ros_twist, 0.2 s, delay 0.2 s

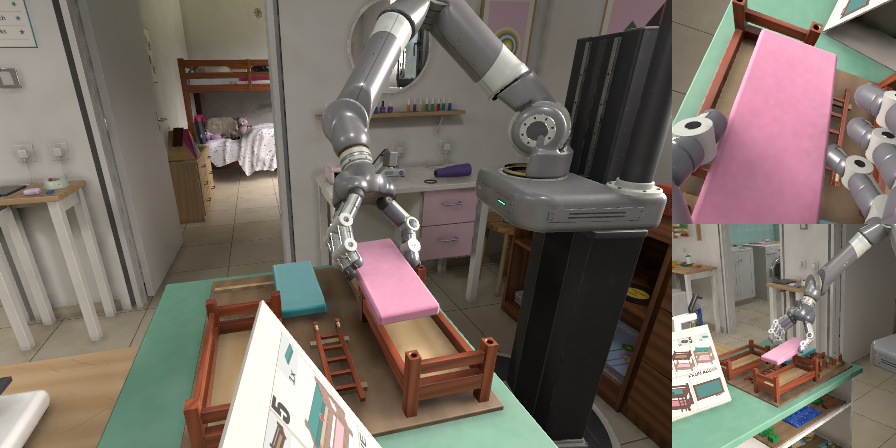R 457 298 165, -18 67 -72, 91 40 15, 102, tips 0 -60 175, 30 65 178, 0 65 178, -30 48 179. Base. Camera 540 842 438, -1 -93 -36, -100 2 -2

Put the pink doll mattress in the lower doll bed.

twist: {linear: {x: -0.062, y: 0.050, z: -0.006}, angular: {x: 0.03, y: -0.03, z: -0.04}}
gripper: {position: 0.087}
thumb: {thumb_x: 0.000, thumb_y: 0.000, thumb_z: 0.000}
index: {index_x: 0.000, index_y: 0.000, index_z: 0.000}
middle: {middle_x: 0.000, middle_y: 0.000, middle_z: 0.000}
ring: {ring_x: 0.000, ring_y: 0.000, ring_z: 0.000}
cmd_vel: {linear: {x: 0.000, y: 0.000}, angular: {z: 0.00}}
